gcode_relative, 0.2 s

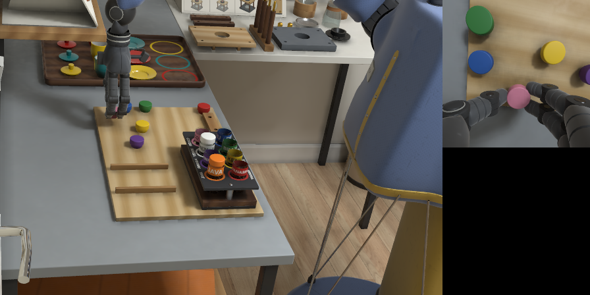R 818 -46 54, 1 8 -100, -28 96 7, 25, tips 0 -23 176, 15 24 178, -15 23 178. Base. Camera 728 1701 960, -10 -86 -49, -99 4 13

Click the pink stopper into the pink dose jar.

G91 G1 X-23.9 Y17.8 Z19.8 A-0.1 B-0.2 C11.1 S9.9
